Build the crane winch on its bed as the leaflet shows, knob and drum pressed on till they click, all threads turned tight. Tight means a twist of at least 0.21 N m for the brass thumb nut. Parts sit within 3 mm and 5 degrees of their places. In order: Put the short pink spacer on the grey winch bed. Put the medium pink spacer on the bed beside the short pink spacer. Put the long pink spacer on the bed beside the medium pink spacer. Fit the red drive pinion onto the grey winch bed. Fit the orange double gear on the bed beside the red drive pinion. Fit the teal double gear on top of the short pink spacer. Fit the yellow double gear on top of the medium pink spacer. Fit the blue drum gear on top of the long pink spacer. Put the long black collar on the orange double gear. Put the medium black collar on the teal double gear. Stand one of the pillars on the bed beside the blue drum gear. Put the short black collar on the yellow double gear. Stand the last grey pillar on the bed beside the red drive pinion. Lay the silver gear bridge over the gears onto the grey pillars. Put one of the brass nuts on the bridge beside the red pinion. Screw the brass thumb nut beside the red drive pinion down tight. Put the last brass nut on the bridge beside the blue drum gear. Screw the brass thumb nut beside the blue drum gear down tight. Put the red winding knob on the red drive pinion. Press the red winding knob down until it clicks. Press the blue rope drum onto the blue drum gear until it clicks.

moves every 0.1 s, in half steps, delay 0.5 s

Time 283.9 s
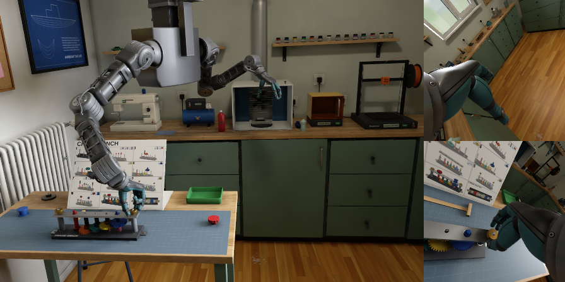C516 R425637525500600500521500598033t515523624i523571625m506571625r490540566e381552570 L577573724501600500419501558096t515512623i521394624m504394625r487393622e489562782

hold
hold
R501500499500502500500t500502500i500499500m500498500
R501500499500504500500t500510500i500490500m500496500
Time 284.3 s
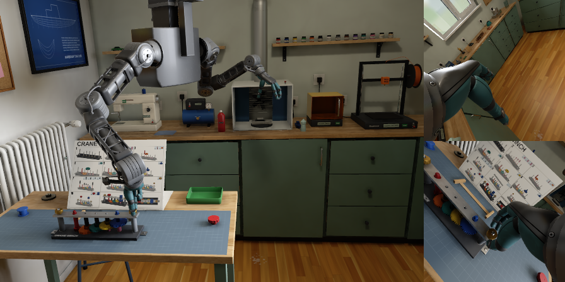C516 R425637525500600500475500597033t515523624i523571625m506571625r490540566e387550565 L577573724501600500419501558096t515512623i521394624m504394625r487393622e489562782

Rm500496500
R500502500500510500500t500504500i500496500m500496500
R500502500500544500500t500498500i500501500m500496501
R499502501500582500500m500496500
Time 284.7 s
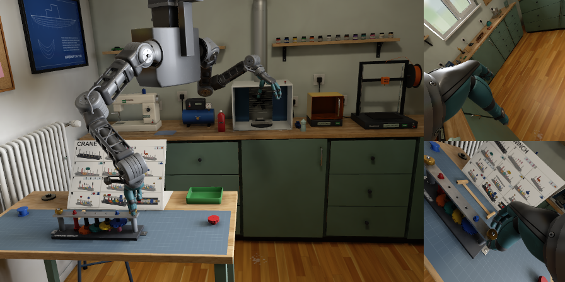C516 R425637525500600500475500597031t515524624i523570625m506570625r490540566e387550565 L577573724501600500419501558096t515512623i521394624m504394625r487393622e489562782

R499502501499600499500t501510498i499494499m500497499
R499500499499600499500t503528491i498486496m499490495r500501498
R497500500500584500500t506541481i497480492m499483491r500500497
R500500500500568500500t507539481i497480492r500500497
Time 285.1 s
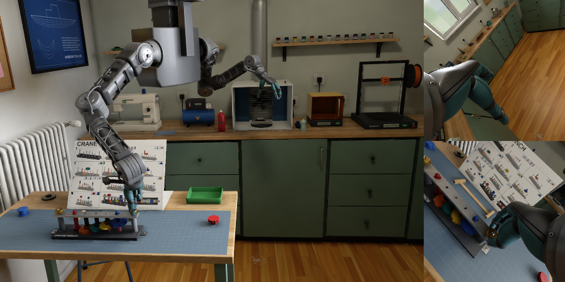C516 R425637525500600500489500599023t515527625i524566626m506565625r490540566e386551566 L577573724501600500419501558096t515512623i521394624m504394625r487393622e489562782

R501500501499560499500t507537483m500483492r500500497
R501498501499558499500t507535485i497481493m500484493r500500497
R501498501499558499500t506529489i498484495m500487495r500500497
R501500501499558499500t507528489i498485495m499488495r500500497
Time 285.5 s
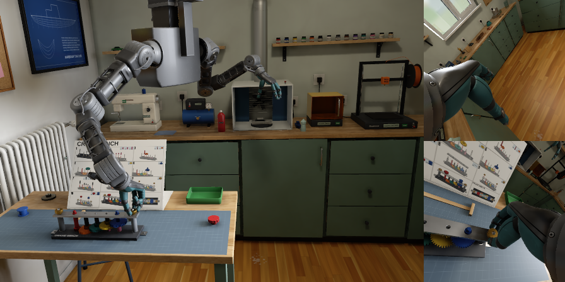C516 R424637525499600500560500580018t513530624i523563625m506564625r490540564e378553574 L577573724501600500419501558096t515512623i521394624m504394625r487393622e489562782

R501500501499558499500t507524492i498488496m499490496r500501497e472506549
R501500501500558500500t507520494i497490497m499492497
R501500501500558500500t507517495i498491497m500493497r500501498
R500500500499558499500t507514496i498493498m500494498r500501499
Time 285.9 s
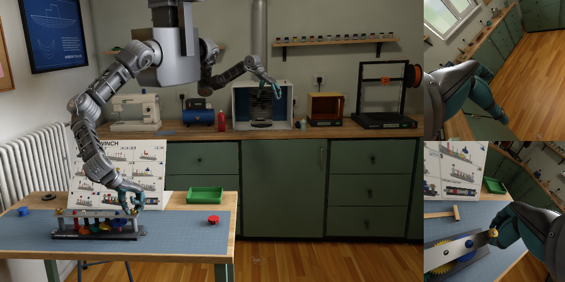C516 R424637525500600500589500546019t512530624i525563625m507564625r490540560e371555583 L577573724501600500419501558096t515512623i521394624m504394625r487393622e489562782

R500500500499558499500t508516495i498492497m500493497r500501499
R500500500500558500500t508518495i498490497m500492497r500501499
R500500500500560500500t508521493i498489496m500490496
R500500500497560500500t509525491i497487496m499488495
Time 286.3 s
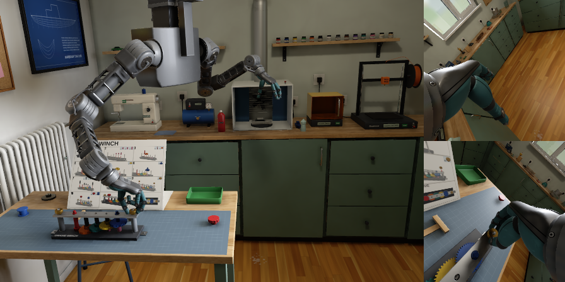C516 R424637525500600500599500510019t512529624i524563625m506564625r490541557e366556594 L577573724501600500419501558096t515512623i521394624m504394625r487393622e489562782

R500500500497558500500
R501498499500554500500t510526491
R500498497500536500500t511525491
hold
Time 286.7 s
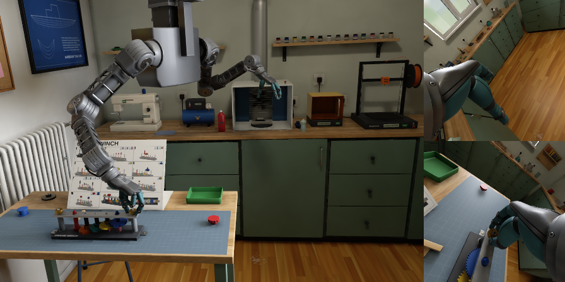C516 R424637525500600501594500467019t512529624i525563625m507565625r490543556e363558605 L577573724501600500419501558096t515512623i521394624m504394625r487393622e489562782

Rt513524492
R497498497500502500500t514523492i498489496m500489495
Rt511517495i498492497m500492497
R499500499500498500500t503506499i499497499m500497499
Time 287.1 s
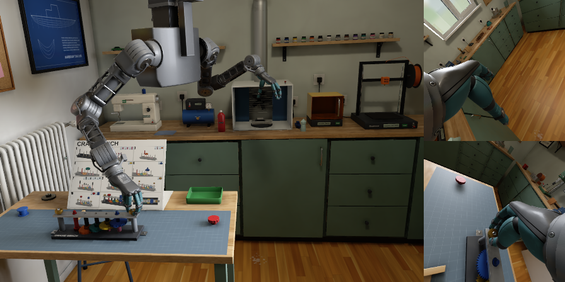C516 R424637525500600500577500436019t510530624i524562625m506565625r490543556e364561613 L577573724501600500419501558096t515512623i521394624m504394625r487393622e489562782

R499500499500488500500t499499500i500501500m499501500
R499500499501458501500t499497500i500503500m499503500
R499500499501428501500t500495500i500505500m500505500e491472433
R497500497500412500500t503494500i499508500m500506500r500498504
R501500501501406499500t504496500i499507500m501503500r500497506
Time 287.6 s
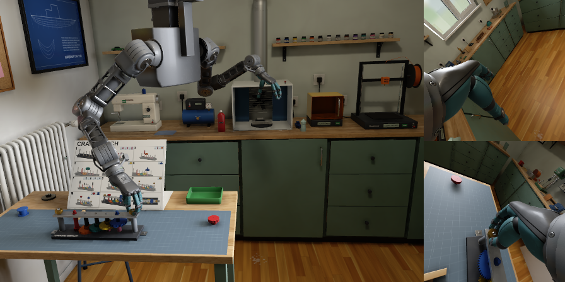C516 R424637525500600500578500437020t510529624i524562625m506566625r490543556e364561614 L577573724501600500419501558096t515512623i521394624m504394625r487393622e489562782

R503500500501404499500t504499500i499503500r500498508
R500498497501404499500
R499498499501406501500i500499500m500499500r500500504
R500498500501410501500t501500500
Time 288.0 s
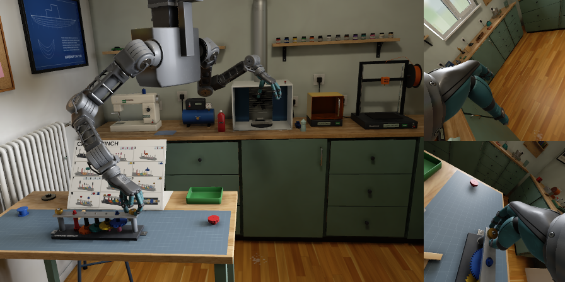C516 R424637525500600500599500484033t511523624i524570625m506572626r490541558e362556602 L577573724501600500419501558096t515512623i521394624m504394625r487393622e489562782

R500498500501440501500
hold
hold
R500500500
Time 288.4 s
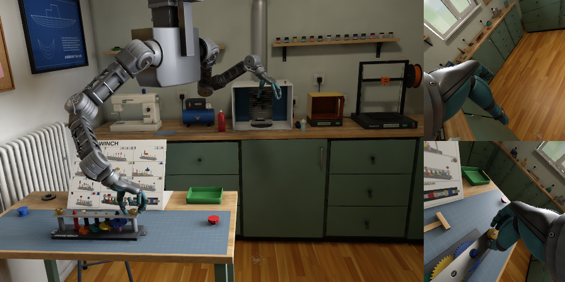C516 R424637525500600499590500544034t514523624i523571625m506571625r490540565e369554584 L577573724501600500419501558096t515512623i521394624m504394625r487393622e489562782

Rt500504500i500495500m500495500
Rt500510500
R500502500t500504500i500495500m500494500
R501502499500502500500t500504500i500495500m500494500
